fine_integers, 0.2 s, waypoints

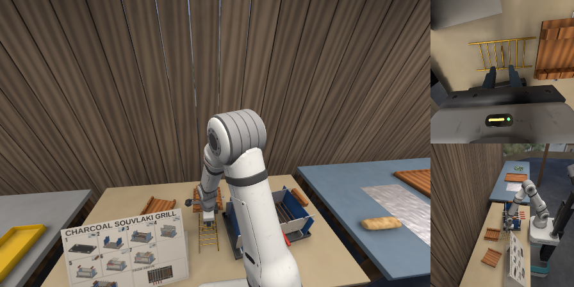R 406 139 96, -1 0 -100, 100 1 -1, 28. Base. Camera 13 142 799, 84 -8 -54, -9 -100 0
40636,13933,9586,-22096,-22231,34,2785,0,0,0

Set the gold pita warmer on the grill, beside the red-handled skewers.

40828,14559,6926,-22072,-22244,36,2785,4,0,-1
